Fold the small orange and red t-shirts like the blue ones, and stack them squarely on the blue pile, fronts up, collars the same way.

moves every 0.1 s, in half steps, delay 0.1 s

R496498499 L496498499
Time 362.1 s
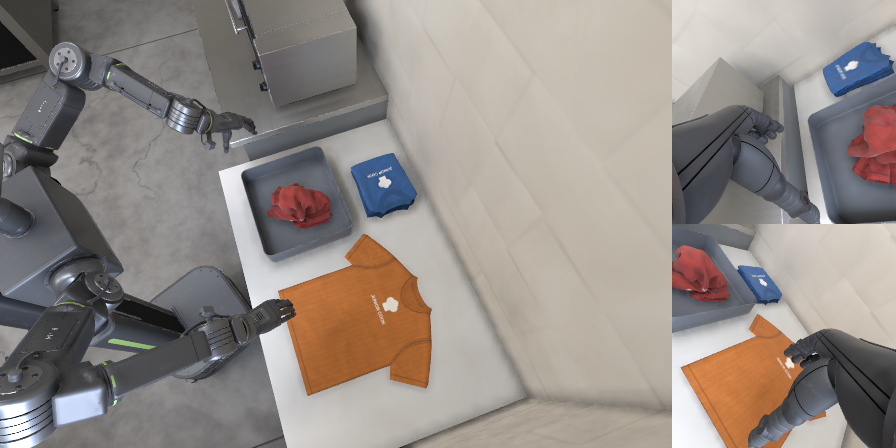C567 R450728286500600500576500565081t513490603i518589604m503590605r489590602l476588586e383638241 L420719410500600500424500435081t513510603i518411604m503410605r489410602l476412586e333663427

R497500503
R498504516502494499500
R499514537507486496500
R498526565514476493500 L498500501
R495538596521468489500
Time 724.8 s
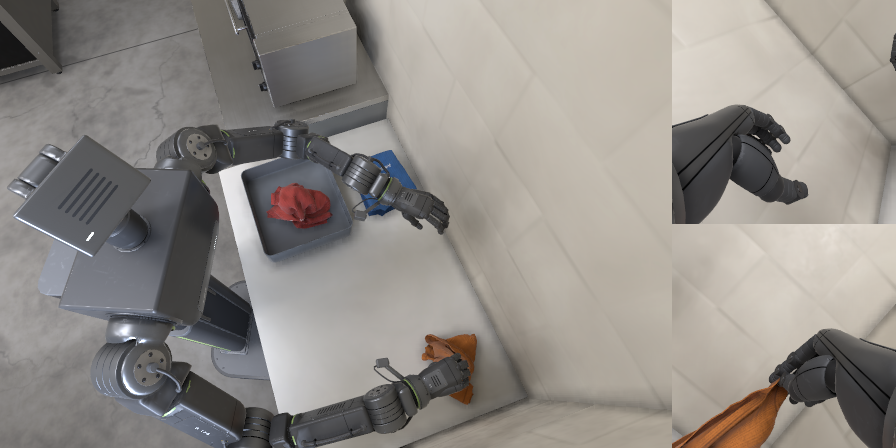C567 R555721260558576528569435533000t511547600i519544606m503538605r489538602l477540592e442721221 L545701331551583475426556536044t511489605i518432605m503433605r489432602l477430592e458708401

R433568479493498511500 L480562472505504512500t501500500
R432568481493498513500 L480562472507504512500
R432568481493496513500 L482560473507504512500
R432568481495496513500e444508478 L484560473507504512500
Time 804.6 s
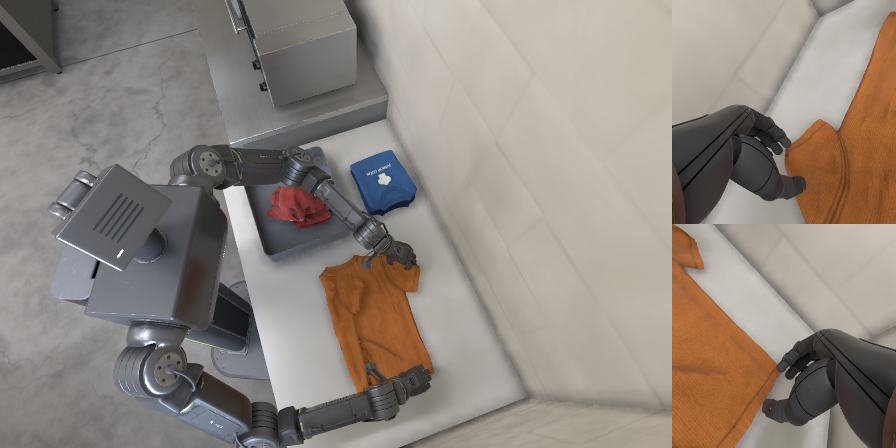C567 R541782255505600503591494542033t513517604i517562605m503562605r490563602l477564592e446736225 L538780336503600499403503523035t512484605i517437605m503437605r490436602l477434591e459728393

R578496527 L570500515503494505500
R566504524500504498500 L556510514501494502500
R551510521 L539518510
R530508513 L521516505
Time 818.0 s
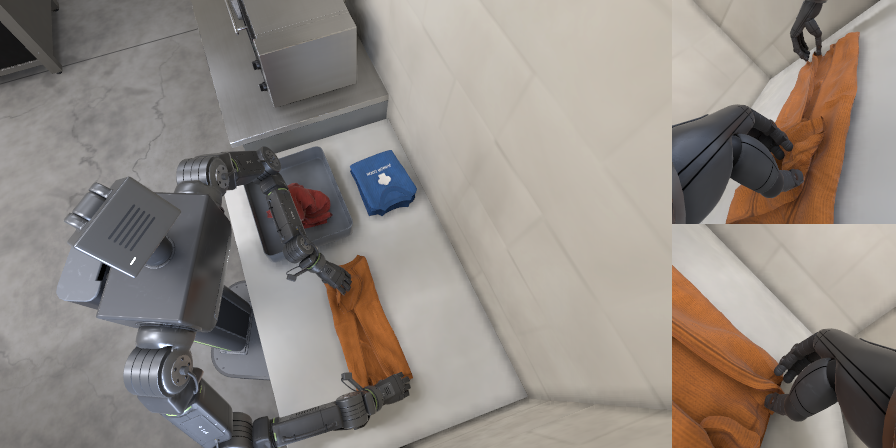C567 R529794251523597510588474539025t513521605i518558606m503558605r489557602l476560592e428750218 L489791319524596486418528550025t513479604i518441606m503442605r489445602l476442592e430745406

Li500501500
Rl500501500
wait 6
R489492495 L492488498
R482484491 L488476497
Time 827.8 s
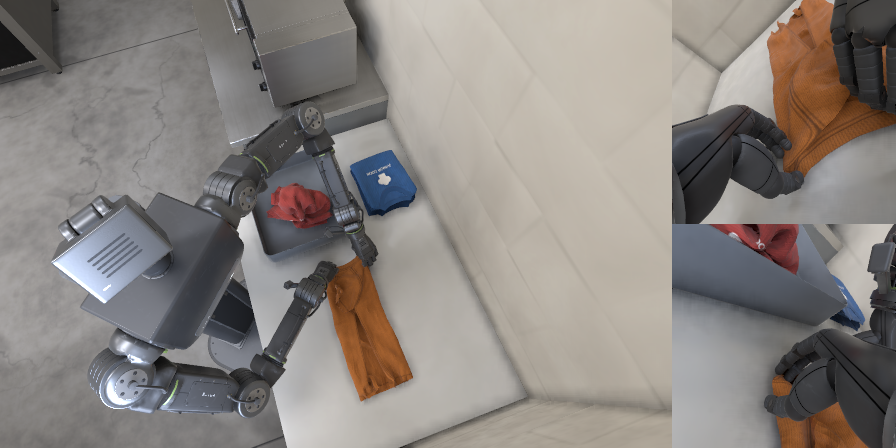C567 R476798331500600501535499594022t513522605i518556606m503557605r489558602l477561592e433748244 L508797346500600499444501583024t513478604i517441605m504443605r489444602l477443592e467704414

Rt500504500i500494500m500495500r500495500l500495500 Lt500497500i500503500m500505500r500505500l500505500
Rt500504500i500494500m500495500r500495500l500495500 Lt500497500i501503501m500505500r500505500l500505500
Rt500504500i500494500m500495500r500495500l500494500 Lt500496500m500505500r500505500l500505500
Rt500505500i500494500m500496501r500495500l500494500 Lt500496500i500503501m500505500r500506500l500505500
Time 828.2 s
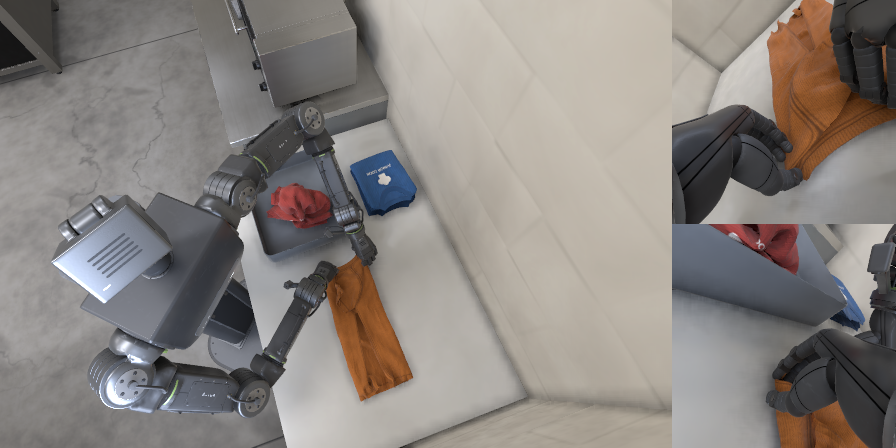C567 R476798331500600500535500594010t513527605i518549606m503551605r489551602l477555592e433748244 L508797346500600499444501583016t513475604i517445605m504448605r489451602l477449592e467704414

Rt500505500i500494500m500496501r500495500l500494500 Lt500496500i500504500m500506499r500506500l500505500
Rt500505500i500493499m500496501r500495500l500494500 Lt500496500i500505500m500506499r500506500l500505500
Rt500506500i500493498m500495500r500495500l500494500 Lt500496500i500505500m500506500r500506500l500505500
Rt500507499m500495500r500495500l500494500 Lt500495500i500504500m500505500r500505500l501505500
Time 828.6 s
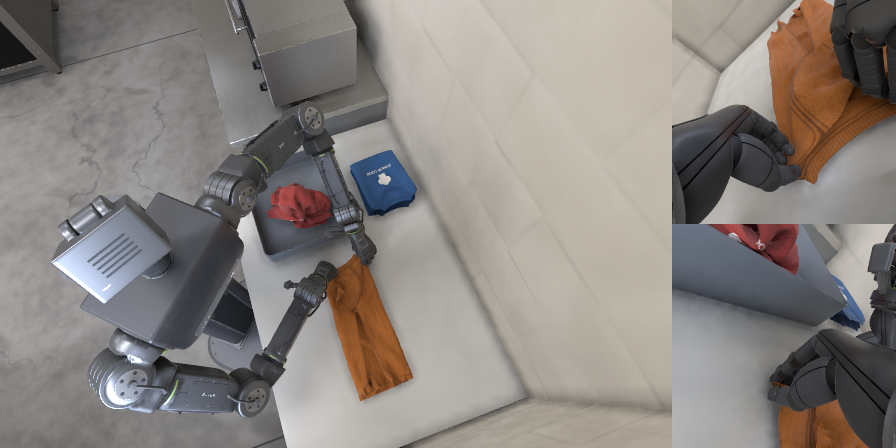C567 R476798331500600500535500594003t513530605i518544606m503546605r489546602l477548592e433748244 L508797346500600499444501583008t513472604i518449605m504454605r489457603l476455592e467704414

Rt500504499i499495498m500495500r500495500l500494499 Lt500495500i500504500m500505500
Rt501511497i498494498m500498499r500495500l500495499 Lt500495500i500504500m500505500
Rt502520493i498490496m500496498 Lt500494500i500502501l500501500
Rt503528488i498485493m501495496 Lt500493499i500499500
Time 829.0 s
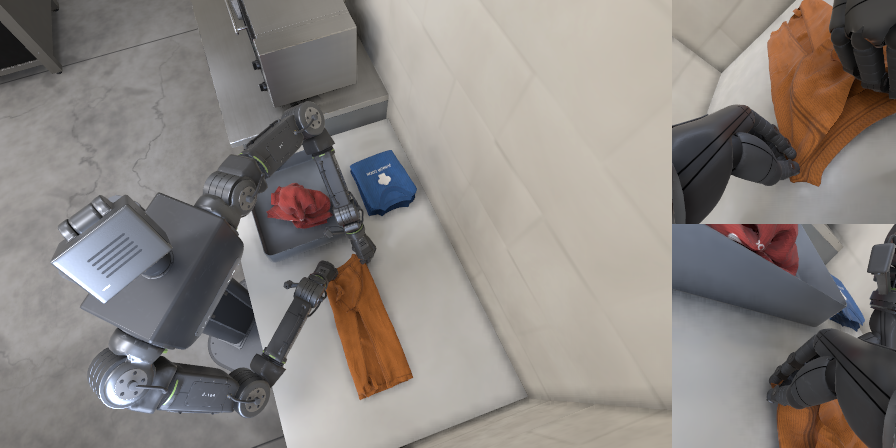C567 R476798331500600500535500594002t512529606i518543606m503544606r489540603l477541592e434748244 L508797346500600499444501583000t513468605i518454605m503459606r489462603l477460592e467704414

Rt503529488m501494497 Lt500492499m500503499
Lt500490496i500506498m500504498
Ri499484493 Lt502482492i499511496m501506496
Lt503475488i499516494m501507496
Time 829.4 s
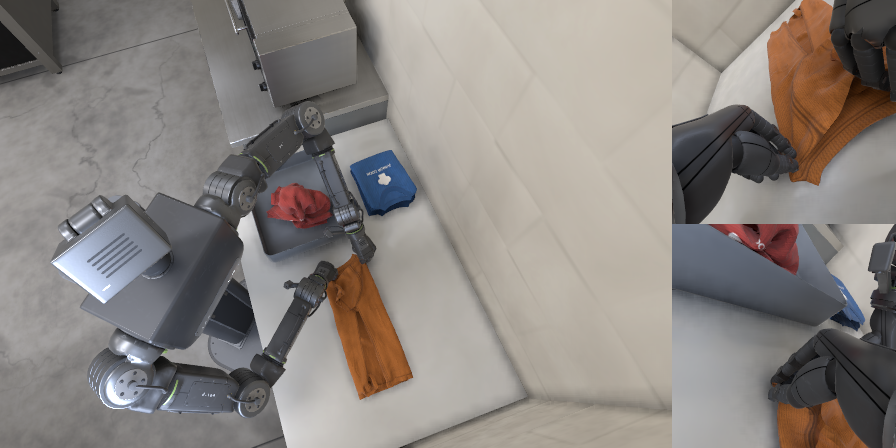C567 R476798331500600500535500594001t512531606i517544606m504545605r489539603l477540591e434748244 L508797346500600500444501583000t513462605i518454606m503462605r489462603l477460592e467704414

L498506501
Lt502481491
Li495512495
Li495509496
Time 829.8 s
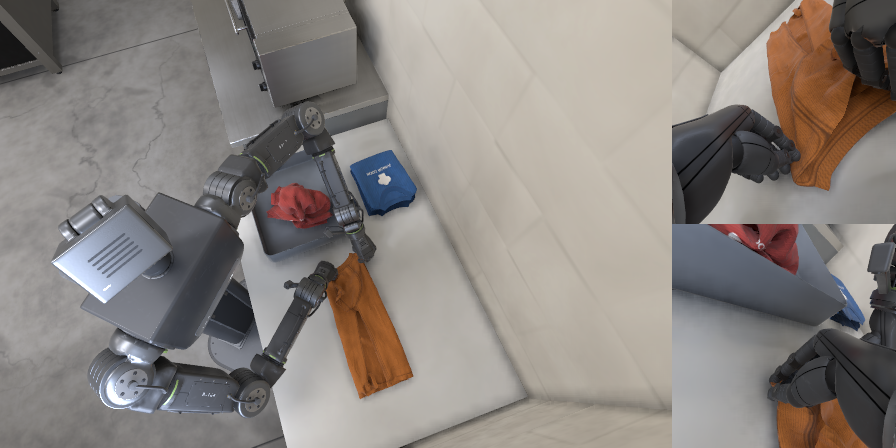C567 R476798331500600500535500594001t513531606i519544606m504545605r489539603l477540591e433748244 L508797346500600500444500583000t513454602i521460604m504463604r489462603l477460592e467704414

hold
Li500511496
hold
hold
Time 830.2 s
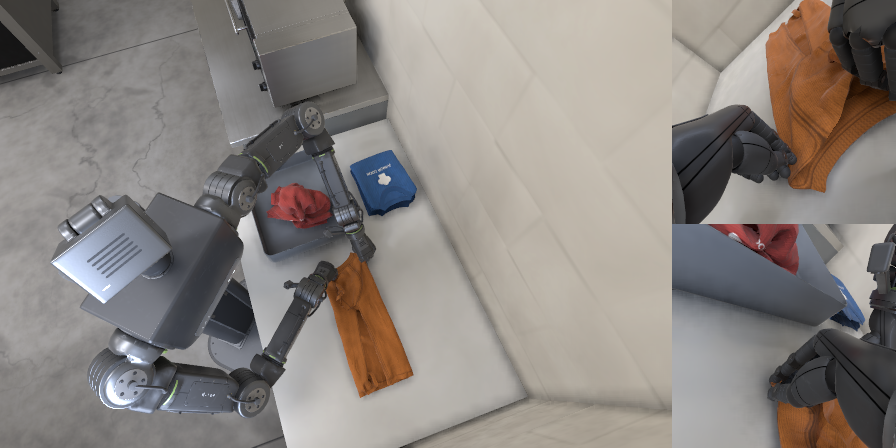C567 R476798331500600500535500594001t513531606i519543606m504545605r489539603l477540591e434748244 L507797346500600500444500583000t510454602i515459605m504468601r489462603l477460592e467704414

hold
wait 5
L500492500t505489495i501508496m500496502r500498500l499498500
L498482500t504506501i501496500m499489503r499487501l498491501
L498472501t503525503i501481501m499475505r498476502l499478501
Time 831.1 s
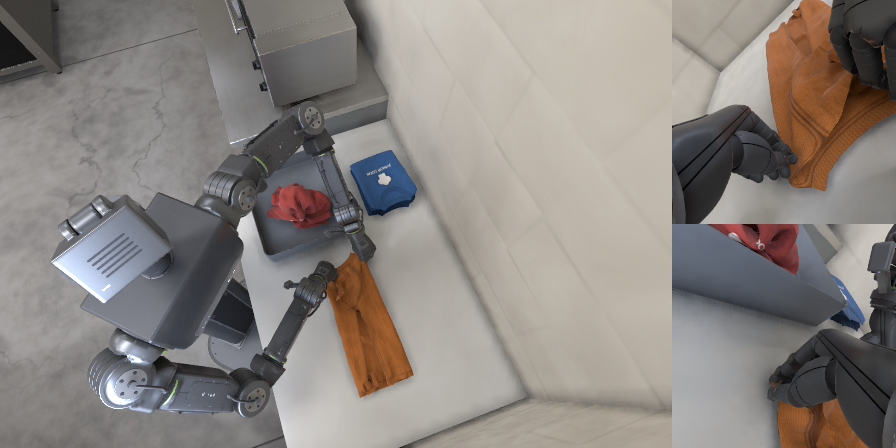C567 R476798331500600500535500594001t513531606i519543606m504545605r489539603l477540591e434748244 L507797346500600500444500583000t510455602i517459605m504468601r489461602l476459592e467704414

L497466505499500498500t502530503i501477500m499471505r500477500l500477500
L495468513492498492500t502532504m499474506
L496474517484498488500i500488500m500482504r502493498l501492499
L491480518481500487500m500491500r501497499l501496499
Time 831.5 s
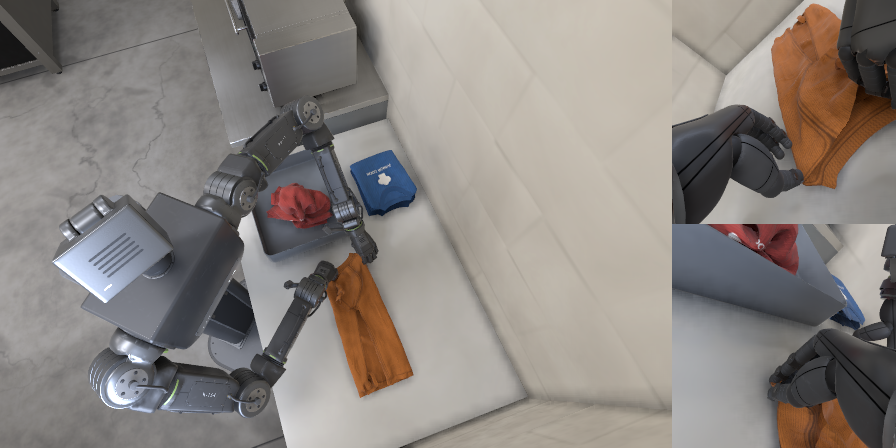C567 R476798331500600500535500594001t513531606i519543606m504545605r489539603l477540591e433748243 L508792347502600498443503582030t513481604i518437605m503442605r489436603l476435592e467700415

L490488514484502490500m500494500
hold
hold
hold
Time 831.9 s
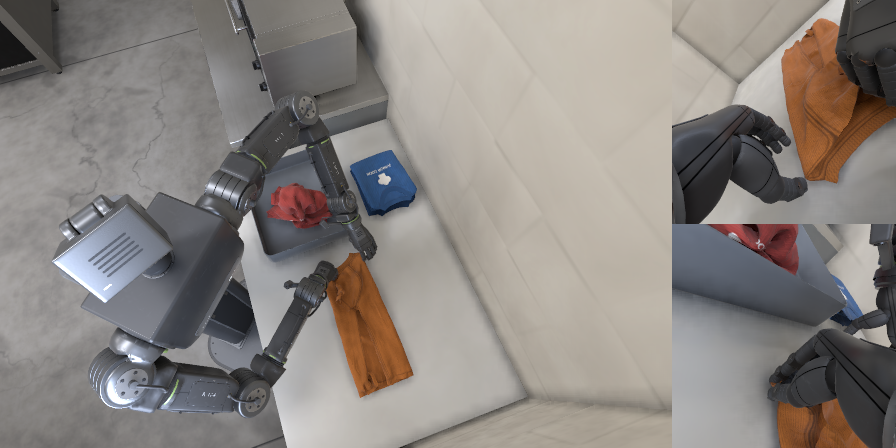C567 R476798331500600500535500594001t513531606i519543606m504545605r489539603l477540591e433748243 L507790349507599490444512582039t513486604i518435605m503435605r489434602l477432592e464697417

L498498500
hold
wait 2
L496504499500502500500t500499500i500501500r500503500l500503500
L494510501t500493500i500504500m500501500
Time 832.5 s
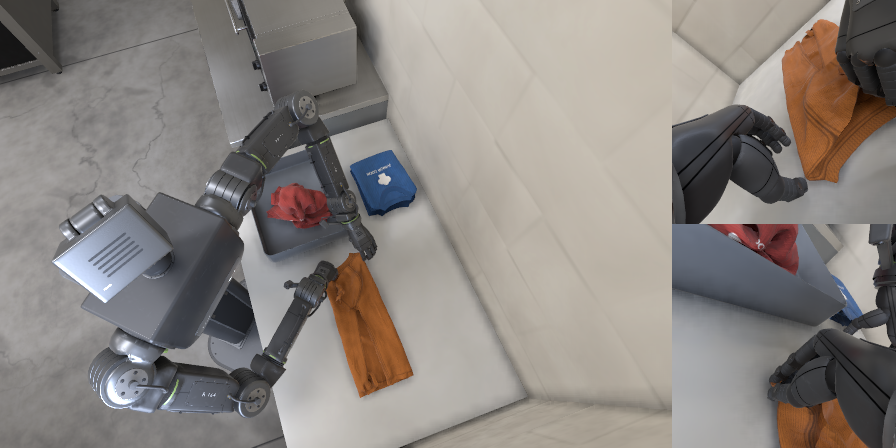C567 R476798331500600500535500594001t513531606i519543606m504545605r489539603l477540591e433748243 L507790349507599490444512582039t513486604i518435605m503434605r489434602l477432591e464697417

L489518502500506500500t500498500i500502500m500502500r500502500
L487526503500508500500t500494500i500504500
L485530502500510500500t500502500i500499500m500502500
L484530504500510500500i500499500
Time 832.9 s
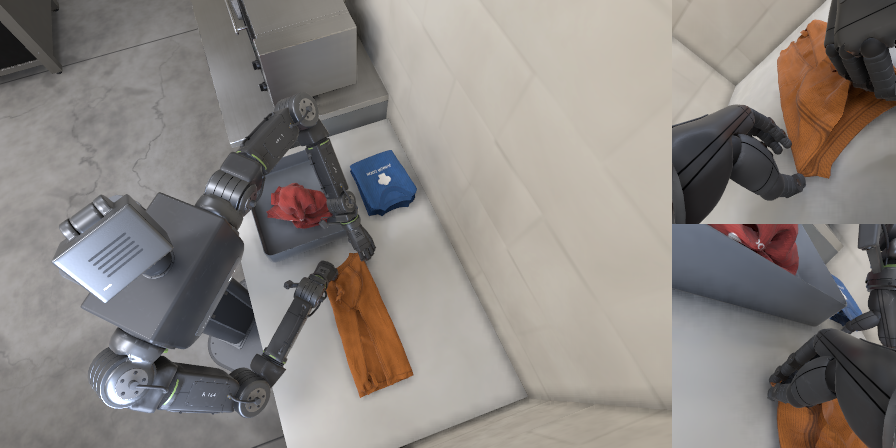C567 R476798331500600500535500594001t513531606i519543606m504545605r489539603l477540591e433748243 L506793350507599490447512584032t513481604i518439605m503436605r490437602l477435591e463699417

L487526503500510500500
L489522503
hold
hold
